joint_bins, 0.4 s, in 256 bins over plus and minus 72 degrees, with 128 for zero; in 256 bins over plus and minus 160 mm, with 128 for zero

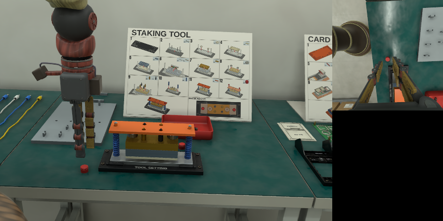R joints 0 11 43 100 0 26 77, 504 2 873, 0 0 -100, 97 22 0, 32. Torso joints 258. Camera -103 -321 1246, 90 20 -39, 23 -97 4

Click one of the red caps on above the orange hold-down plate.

128 131 130 126 128 124 128 62 128
